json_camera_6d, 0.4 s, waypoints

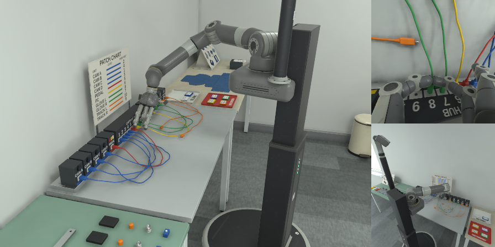R -223 -3 1942, -19 96 19, -18 15 -97, 0, tips 0 -14 158, 30 98 175, 0 8 160, -30 98 175. Base. Camera 820, 1 -92 -40
{"arm": {"position": [-0.223, -0.003, 1.942], "rotation": [0.964, 0.222, -0.145, -0.182, 0.153, -0.971], "gripper": 0.000, "thumb": [0.000, -0.014, 0.158], "index": [0.030, 0.098, 0.175], "middle": [0.000, 0.008, 0.160], "ring": [-0.030, 0.098, 0.175]}, "base": [0.000, 0.000, 0.000]}

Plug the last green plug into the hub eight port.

{"arm": {"position": [-0.236, -0.008, 1.944], "rotation": [0.964, 0.227, -0.141, -0.179, 0.154, -0.972], "gripper": 0.000, "thumb": [0.000, -0.009, 0.155], "index": [0.030, 0.096, 0.176], "middle": [0.000, 0.000, 0.155], "ring": [-0.030, 0.095, 0.176]}, "base": [0.000, 0.000, 0.000]}
